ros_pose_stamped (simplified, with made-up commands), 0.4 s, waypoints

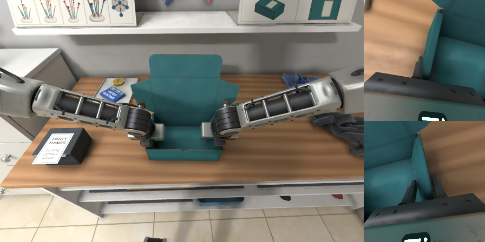R 466 -88 31, 42 2 -91, 5 -100 0, 38. L 452 141 23, 41 2 -91, 5 -100 0, 9. Base. Head 4 48. Camera 118 6 500, 67 5 -74, 7 -100 0
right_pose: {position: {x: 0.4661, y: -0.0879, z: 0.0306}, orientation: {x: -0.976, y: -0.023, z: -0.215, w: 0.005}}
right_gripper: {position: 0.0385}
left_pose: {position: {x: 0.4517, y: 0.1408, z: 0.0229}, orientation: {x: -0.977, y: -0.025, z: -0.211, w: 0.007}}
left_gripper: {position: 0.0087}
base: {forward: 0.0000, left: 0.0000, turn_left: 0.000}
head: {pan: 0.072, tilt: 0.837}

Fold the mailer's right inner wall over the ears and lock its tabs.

right_pose: {position: {x: 0.4669, y: -0.0971, z: 0.0231}, orientation: {x: -0.976, y: -0.025, z: -0.216, w: 0.007}}
right_gripper: {position: 0.0159}
left_pose: {position: {x: 0.4527, y: 0.1411, z: 0.0214}, orientation: {x: -0.975, y: -0.025, z: -0.221, w: 0.008}}
left_gripper: {position: 0.0060}
